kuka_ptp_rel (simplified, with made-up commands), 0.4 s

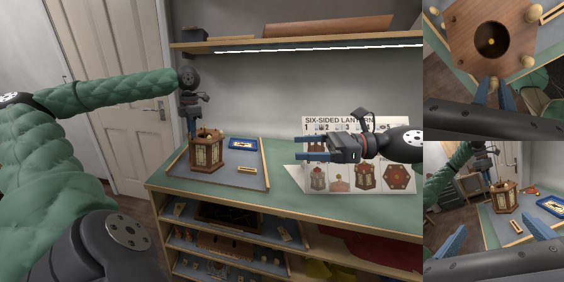R joints 85 34 -73 117 -45 39 -43, 583 148 217, -30 92 -26, 95 31 0, 110. L joints 34 106 -11 130 115 -98 22, 450 511 195, 0 0 -100, -24 -97 0, 19. Torso joints 459. Base. Camera 124 69 420, 64 64 -43, 71 -71 0

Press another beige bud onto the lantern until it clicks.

L: PTP_REL {A1 0.87, A2 0.22, A3 -2.76, A4 0.79, A5 -1.15, A6 1.64, A7 -0.19}
L: GRIP(0.0)
